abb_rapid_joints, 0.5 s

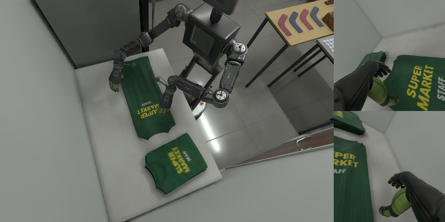R joints 39 28 -18 80 46 -72 -13, 607 -255 124, 4 5 -100, 91 42 5, 70, tips 15 4 124, 21 89 126, 4 89 125, -12 89 122, -27 90 109. L joints 82 24 -100 103 39 -87 111, 527 72 140, 10 -5 -99, -91 -41 -7, 69, tips 15 -5 124, 21 -89 125, 4 -89 125, -13 -89 121, -28 -91 108. Torso joints 474. Base. Camera 918 363 1261, -33 -20 -92, -68 73 8
T_ROB_R: MoveAbsJ [38.9,28.2,-17.7,80.2,45.7,-72.3,-12.7], vmax, fine, tool0;
T_ROB_R: g_MoveTo 69.9;
T_ROB_R: Set_thumb [15.0,4.2,124.1];
T_ROB_R: Set_index [20.8,89.1,125.6];
T_ROB_R: Set_middle [3.8,89.2,125.0];
T_ROB_R: Set_ring [-12.4,89.4,121.9];
T_ROB_R: Set_little [-27.3,90.2,108.6];
T_ROB_L: MoveAbsJ [82.1,24.3,-100.2,102.8,38.6,-87.0,111.1], vmax, fine, tool0;
T_ROB_L: g_MoveTo 69.0;
T_ROB_L: Set_thumb [14.7,-4.8,124.2];
T_ROB_L: Set_index [21.3,-88.7,125.2];
T_ROB_L: Set_middle [4.2,-88.9,125.3];
T_ROB_L: Set_ring [-12.8,-89.4,121.4];
T_ROB_L: Set_little [-27.8,-91.2,108.3];
Set_torso [474.2];
Set_base [0.0,0.0,0.0];

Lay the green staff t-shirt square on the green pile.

T_ROB_R: MoveAbsJ [40.5,26.9,-19.4,73.7,54.9,-72.4,-28.1], vmax, fine, tool0;
T_ROB_R: g_MoveTo 70.0;
T_ROB_R: Set_thumb [15.2,4.3,124.5];
T_ROB_R: Set_index [20.7,89.3,125.6];
T_ROB_R: Set_middle [3.8,89.2,125.5];
T_ROB_R: Set_ring [-12.3,89.6,121.8];
T_ROB_R: Set_little [-27.2,90.3,108.5];
T_ROB_L: MoveAbsJ [77.2,13.1,-98.1,102.1,39.3,-101.6,128.6], vmax, fine, tool0;
T_ROB_L: Set_thumb [14.8,-4.4,124.2];
T_ROB_L: Set_index [21.3,-88.9,125.1];
T_ROB_L: Set_middle [4.3,-89.1,125.3];
T_ROB_L: Set_ring [-12.8,-89.6,121.4];
T_ROB_L: Set_little [-27.8,-91.4,108.2];
Set_torso [475.7];
Set_base [0.1,0.1,0.0];
